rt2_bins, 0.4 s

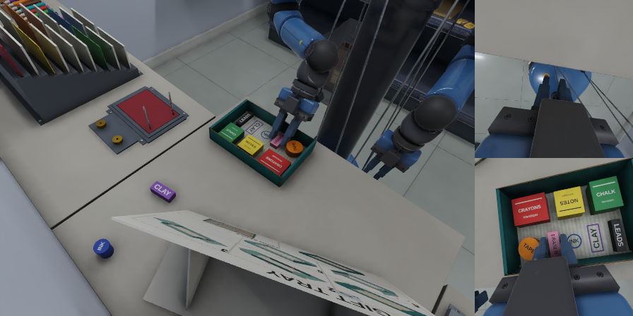R 341 -70 821, 56 -2 -83, -4 -100 0, 27. L 235 173 761, 16 -14 -98, -7 -99 13, 19. Base. Camera 818 134 1384, -50 -35 -79, -62 79 4

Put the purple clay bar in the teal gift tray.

0 128 128 137 128 128 128 182 128 128 128 128 128 128 203 128 128 128
